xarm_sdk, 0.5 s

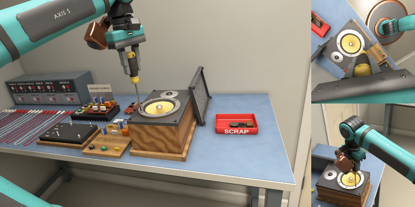R 347 -106 310, 0 0 -100, -88 47 0, 32. Camera -232 -413 476, 84 36 -42, 33 -93 -15
arm.set_servo_cartesian([346.6, -106.0, 309.9, -179.8, -0.2, -117.9])
arm.set_gripper_position(251)

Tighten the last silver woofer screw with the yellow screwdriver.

arm.set_servo_cartesian([346.9, -106.2, 304.6, -179.7, 0.0, -62.8])
arm.set_gripper_position(176)
